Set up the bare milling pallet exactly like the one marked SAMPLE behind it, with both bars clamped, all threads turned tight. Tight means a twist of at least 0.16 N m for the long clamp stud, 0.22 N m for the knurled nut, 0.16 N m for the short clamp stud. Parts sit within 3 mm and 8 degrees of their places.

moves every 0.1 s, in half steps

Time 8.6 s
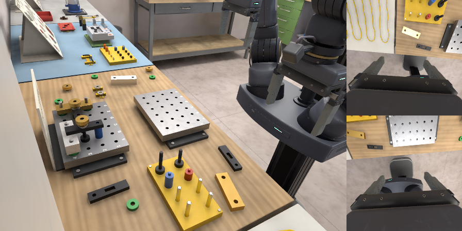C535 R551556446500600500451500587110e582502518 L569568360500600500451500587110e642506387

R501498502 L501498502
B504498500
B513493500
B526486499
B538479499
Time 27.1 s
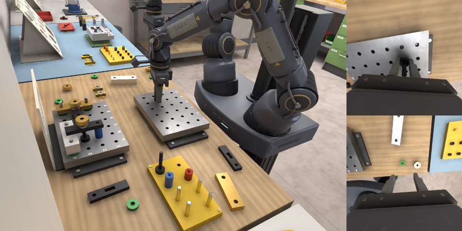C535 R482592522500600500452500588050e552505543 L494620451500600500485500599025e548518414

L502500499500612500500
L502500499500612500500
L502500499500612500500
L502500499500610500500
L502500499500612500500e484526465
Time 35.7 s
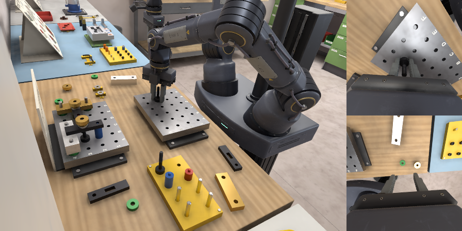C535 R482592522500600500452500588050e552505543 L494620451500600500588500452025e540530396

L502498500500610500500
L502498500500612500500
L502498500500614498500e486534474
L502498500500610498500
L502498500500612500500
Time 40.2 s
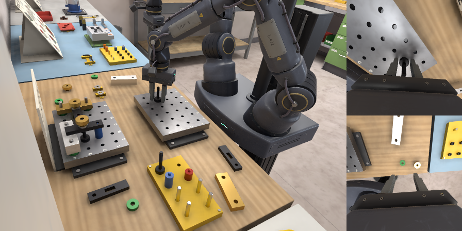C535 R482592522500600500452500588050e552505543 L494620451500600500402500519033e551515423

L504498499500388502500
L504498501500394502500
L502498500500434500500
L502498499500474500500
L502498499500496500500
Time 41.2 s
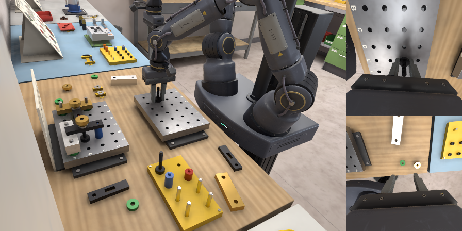C535 R482592522500600500452500588050e552505543 L494620451500600500408500460025e553514431

hold
L502500500500508500500
L502500500500546500500
L502500500500586500500
L502500499500608500500
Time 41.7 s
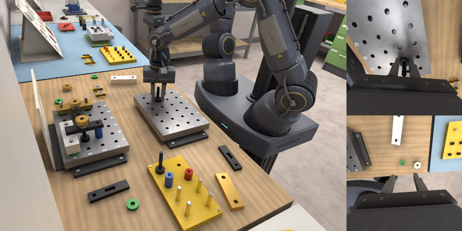C535 R482592522500600500452500588050e552505543 L494620451500600500400500500025e552515428

L502500499500614500500
L502500499500610500500e484510455
L502500500500612500500
L502500500500610500500
L502500500500612500500
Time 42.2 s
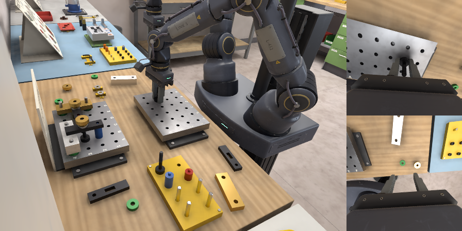C535 R482592522500600500452500588050e552505543 L494620451500600500447500585025e549517417

L502500500500610500500
L502500499500612498500
L502500499500610498500
L502500499500614500500
L502500500500610500500
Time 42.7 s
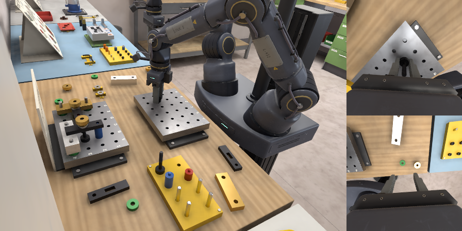C535 R482592522500600500452500588050e552505543 L494620451500600500543500590025e545521408

L502500500500612500500
L502500500500614500500e484526463
L502500499500612500500
L502500499500612500500
L502500499500610500500
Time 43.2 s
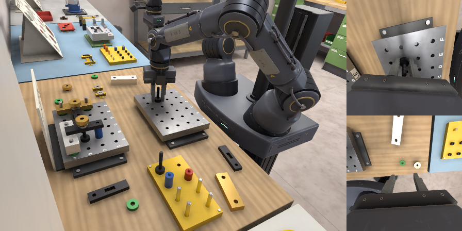C535 R482592522500600500452500588050e552505543 L494620451500600500599500511025e542527400

L502500499500612500500
L502500499500612500500
L502500499500612500500
L502500500500612500500e483532475
L502500500500612500500
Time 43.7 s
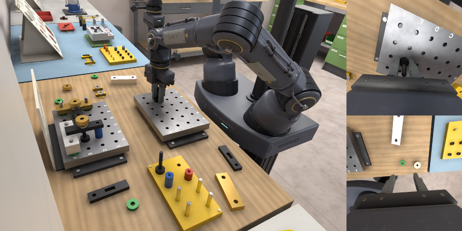C535 R482592522500600500452500588050e552505543 L494620451500600500570500429025e539533393

L500500500500614500500
L500500498498612500500
L500500498498610500500
L500500498500610500500e488534483
L500500500500606500500
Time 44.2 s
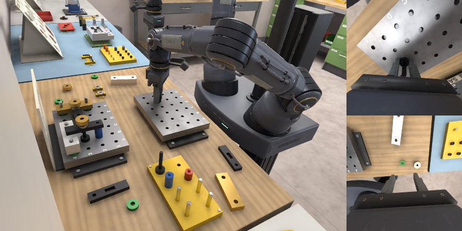C535 R482592522500600500452500588050e552505543 L494621451500600500468500405025e536541388

L500500500500566500500
hold
L500500500500504500500
hold
hold
L500500500500498502510
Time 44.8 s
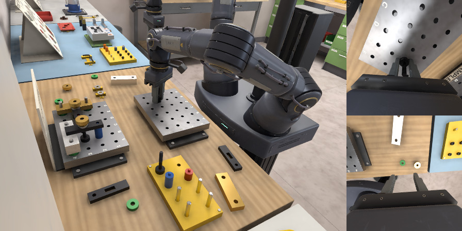C535 R482592522500600500452500588050e552505543 L494621451500600500448500415025e535543387

L500500500500498502508
hold
hold
L504498499500492500500
L504498499500454500500
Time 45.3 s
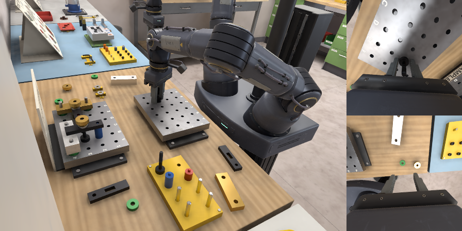C535 R482592522500600500452500588050e552505543 L494621451500600500450500413033e535543387

L504498499500414500500
L504498501500394500500e507478514
L502498500500390500500
L502498499500388500500
L502498499500388500500
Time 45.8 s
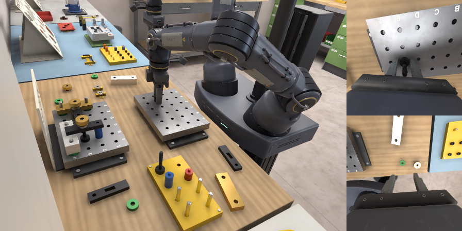C535 R482592522500600500452500588050e552505543 L494621451500600500537500407033e537537391

L504498499500390500500
L502498499500386502500
L502498500500390502500e509478521
L502498500500390500500
L502500499500388500500
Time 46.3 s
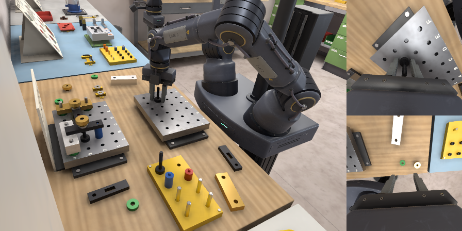C535 R482592522500600500452500588050e552505543 L494621451500600500598500481033e540530397

L502498499500388500500
L502498499500390500500
L502498499500388500500
L502498499500388502500
L502498500500388502500
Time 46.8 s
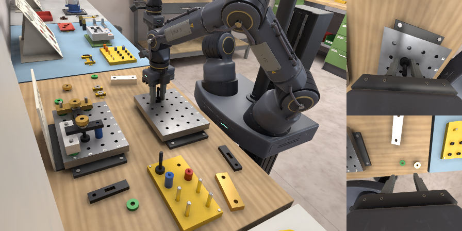C535 R482592522500600500452500588050e552505543 L494621451500600500568500573033e544523405

L504498501500388500500
L502498499500388500500e510484527
L502498499500388500500
L502500499500386502500
L504498501500388502500
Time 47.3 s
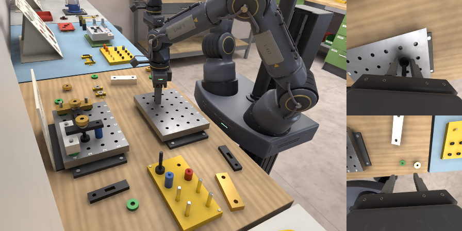C535 R482592522500600500452500588050e552505543 L494621451500600500474501597033e547519413

L504498501500386500500
L502498499502388500500
L502498499500390502500
L502498499500388502500
L504498501500388500500e510494533
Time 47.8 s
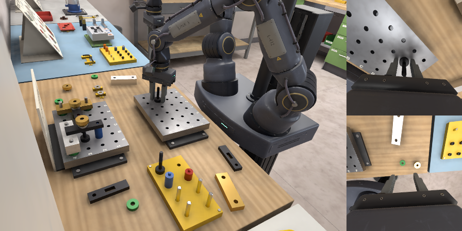C535 R482592522500600500452500588050e552505543 L494620451500600500408500539033e551515423

L502500499500388500500
L502500499500396500500
L502498500500434502500
hold
hold
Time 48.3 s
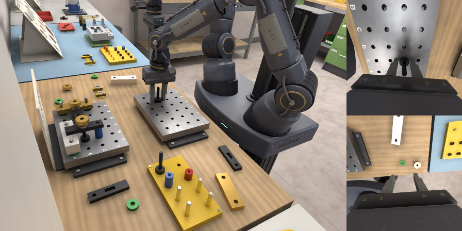C535 R482592522500600500452500588050e552505543 L494620451500600500408500460033e553514430

L503500497500500500467
hold
L502498499
hold
hold
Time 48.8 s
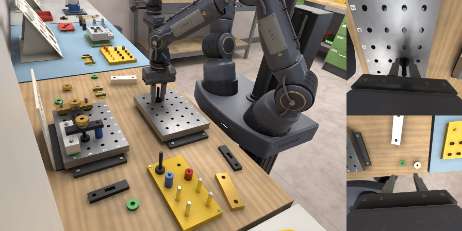C535 R482592522500600500452500588050e552505543 L494621451500600500409500460025e553514430

hold
L502498500500508500500
L502498500500546500500
L502498500500586500500
L502498500500608500500
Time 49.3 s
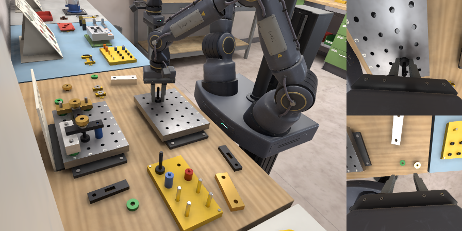C535 R482592522500600500452500588050e552505543 L494621451500600500401500489025e552515427

L502498500500612500500
L502498500500612500500
L502498500500612498500
L502498500500614498500
L502498500500610498500e484516457
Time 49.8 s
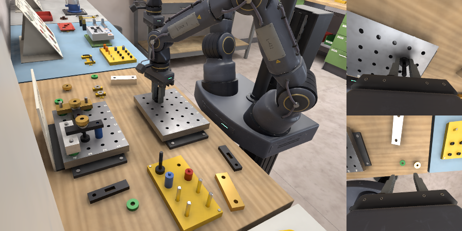C535 R482592522500600500452500588050e552505543 L494621451500600500439500579025e549517417

L502498500500610500500
L502498500500614500500
L502498499500612498500
L502498499500614500500
L502498499500612500500
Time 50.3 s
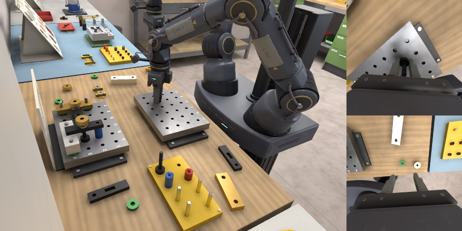C535 R482592522500600500452500588050e552505543 L494621451500600500535500594025e545521407

L502498499500610500500
L502498499500612500500
L502498499500612500500e483528467
L502498499500614500500
L502498499500612500500
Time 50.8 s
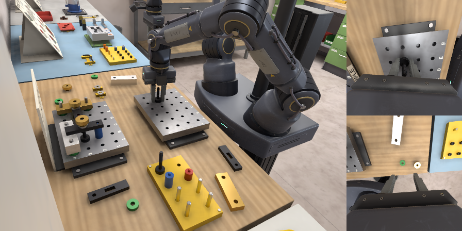C535 R482592522500600500452500588050e552505543 L494621451500600500598500520025e542527399

L502498499500610500500
L502498499500612500500
L500498498500616500500
L502498500500616500500e485532476
L502498500500614500500
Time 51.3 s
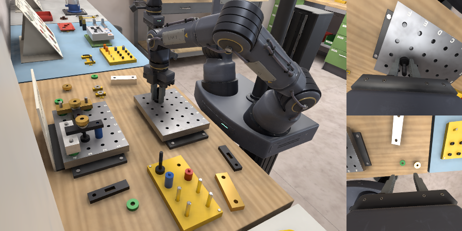C535 R482592522500600500452500588050e552505543 L494621451500600500571500429026e538534393

L502498500500614500500
L502500500500616502500
L504500501500614500500e488532481
L504500499500612500500
L502500499500608500500
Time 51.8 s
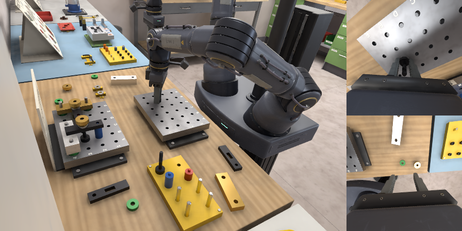C535 R482592522500600500452500588050e552505543 L494621451500600500477500403026e536541388

L502500499500570500500
hold
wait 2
L502500499500502500510
L502500499500502500508
hold
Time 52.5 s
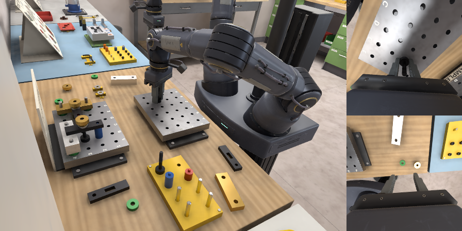C535 R482592522500600500452500588050e552505543 L494621451500600500449500414025e535543387

hold
hold
hold
L502486500
L502464500
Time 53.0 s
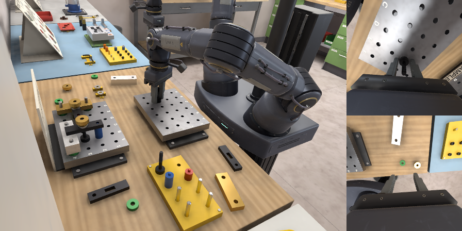C535 R482592522500600500452500588050e552505543 L494619451500600500449500414033e535543387

L502440499500498500500
L505422495500494500500e519472498
L504422483500478500505
L506442460500450500500
L508468444500428500500
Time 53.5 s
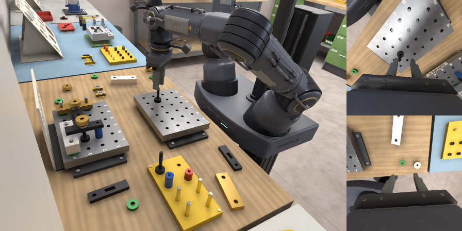C535 R482592522500600500452500588050e552505543 L494603446500600500471500404038e541535385

L509486436500418500500
L510496434500414500500
L508498434500414500500
L509500436500414500500e540478479
L508500434500412500500e540480481
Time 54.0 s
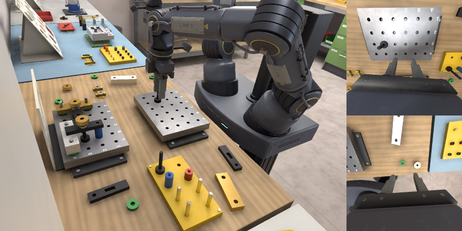C535 R482592522500600500452500588050e552505543 L496602429500600500547500412038e553528379

L508498434500414500500e539480485
L509498436500416500500e538480489
L510498434498414500500e537480491
L509498436498414500500
L507498436500416500500
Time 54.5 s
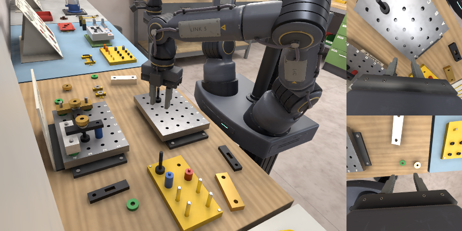C535 R482592522500600500452500588050e552505543 L498602412500600500595500470038e563522376

L508500434500414502500
L507500436500414500500
L509498436500414500500
L507498436500414500500
L509498436500416500500
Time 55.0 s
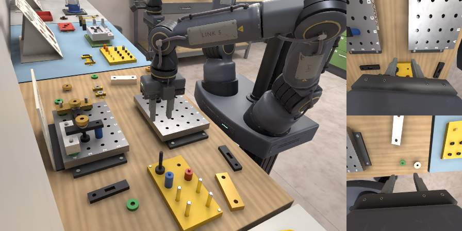C535 R482592522500600500452500588050e552505543 L499602395500600500589500546038e570518376

L508498434498414500500
L507498436498414500500
L507498436500414500500
L509500436500414500500e512500493
L509504438500418500500
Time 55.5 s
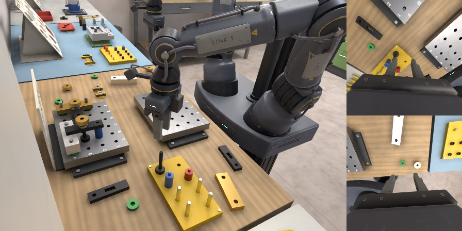C535 R482592522500600500452500588050e552505543 L501602378500600500531500595038e574517376

L508512440500420500500
L507530454500440502500
L504552474498464500500
L502562490498484500500
L500556498
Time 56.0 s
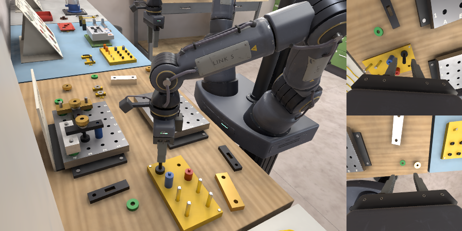C535 R482592522500600500452500588050e552505543 L501613370500600500493500600038e572519374

L502542500
L502520500
hold
hold
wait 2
L504512501
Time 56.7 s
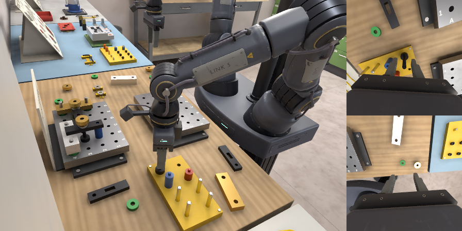C535 R482592522500600500452500588050e552505543 L501617370500600500493500600038e570521373

L504526501
L502534500
L502532500
L502530500
L502524500
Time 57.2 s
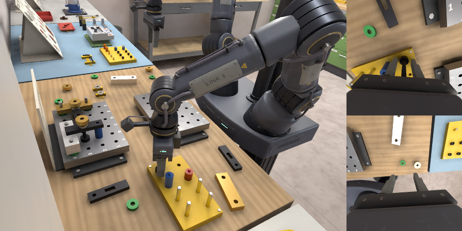C535 R482592522500600500452500588050e552505543 L502626370500600500493500600038e567523372

L502512500
hold
hold
L502498500500500500462
hold
L502500500
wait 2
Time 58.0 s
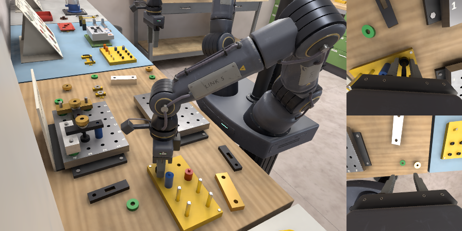C535 R482592522500600500452500588050e552505543 L502627370500600500493500600026e566524371

hold
hold
hold
L502476500
L503456505502498500500
L505444530500484502500
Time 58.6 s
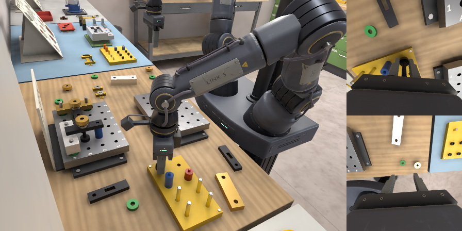C535 R482592522500600500452500588050e552505543 L502623371500600500492500600025e568522372

L508450558500466500500
L512464587500452500500
L515482600500444500500
L515492609500438500500
L515494609500438500500
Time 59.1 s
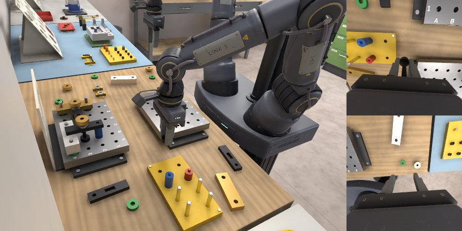C535 R482592522500600500452500588050e552505543 L504615392500600499452500588025e570514383

L516494609502436500500
L516492609502436500500e491484545
L516492601500440500500
L514496596500446500500
L510506568502460500500
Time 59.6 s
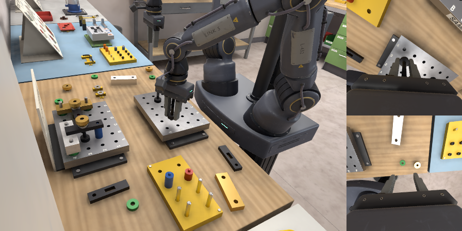C535 R482592522500600500452500588050e552505543 L508614417500600499416500554025e567510396

L508516541502476500500
L506514516500488500500
hold
L502500500
hold
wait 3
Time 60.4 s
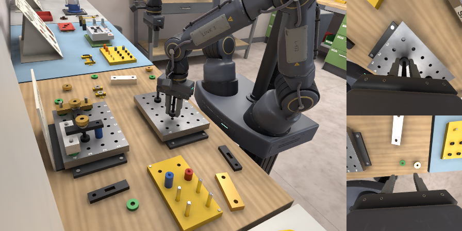C535 R482592522500600500452500588050e552505543 L509617425500600500408500540025e565510400

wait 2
L502502499502500500500
L502508499
L502508499
L502506500
L502506500
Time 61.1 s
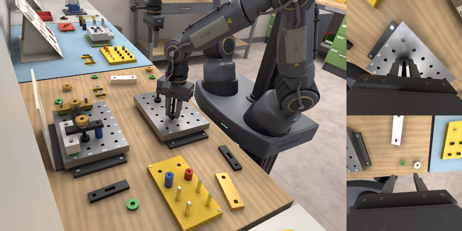C535 R482592522500600500452500588050e552505543 L508618425500600501408500540025e564510399

L502506499
L502502499
hold
hold
L502500499500546500500
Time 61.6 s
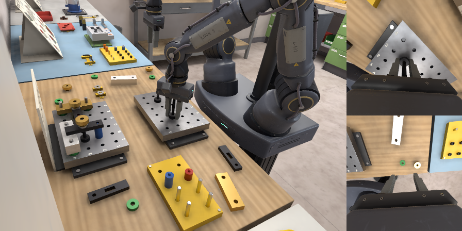C535 R482592522500600500452500588050e552505543 L509619425500600500409500542025e563511399

L502500499500592500500
L502500499500612500500
L502500499500612500500
L502500499500612500500e491520463
L502500499500616500500
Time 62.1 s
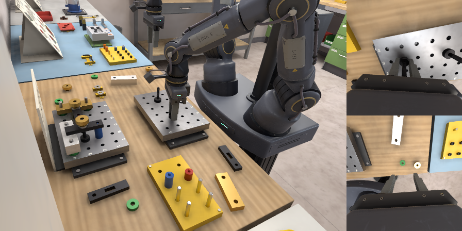C535 R482592522500600500452500588050e552505543 L509619425500600500487500599025e562514392

L502500499500614500500
L502500499500612500500
L502500500500614500500
L502500500500614500500
L502500500500612500500
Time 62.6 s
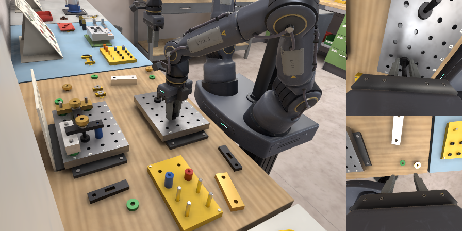C535 R482592522500600500452500588050e552505543 L509619425500600500579500562025e561519384

L502500500500612500500
L502500500500614500500e489530469
L502500500498612500500
L502500500498612500500
L502500500500614500500
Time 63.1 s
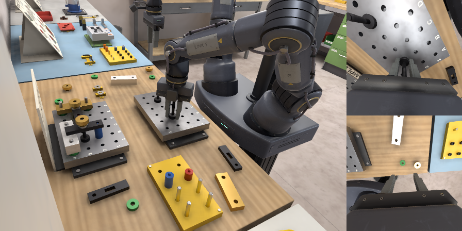C535 R482592522500600500452500588050e552505543 L509619425499600499594500465025e559525376

L502500500500614500500
L502500500500614500500e489534470
L502500500500612500500
L502500500500614500500
L502500500500612500500
